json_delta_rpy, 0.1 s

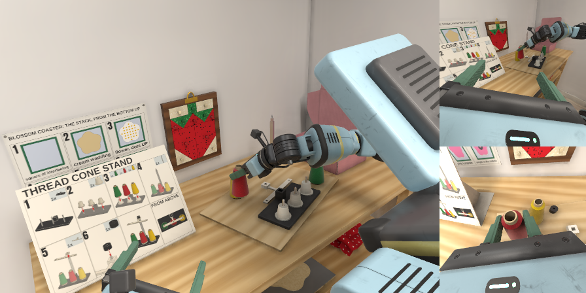R 725 34 156, 77 29 -57, 36 -93 0, 42. L 406 425 265, 72 -69 -7, -68 -68 -27, 110. Base. Camera 25 543 633, 77 -49 -40, -56 -82 -8

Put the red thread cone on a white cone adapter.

{"right": {"position": {"x": -15.4, "y": -14.9, "z": 5.5}, "grip": 0.30}}
